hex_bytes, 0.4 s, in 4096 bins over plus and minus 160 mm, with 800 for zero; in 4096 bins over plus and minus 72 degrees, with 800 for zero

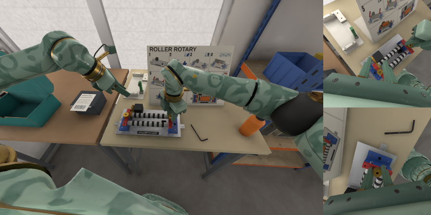R 43 405 299, 2 100 1, 51 0 -86, 23. L -151 309 353, 41 87 28, 58 -1 -81, 32. Base. Head 20 49. Camera 488, 0 76 65, 100 0 0

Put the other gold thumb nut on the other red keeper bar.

7EC8297E97FC7FDD71FFB800800800800800800B56800800800800800
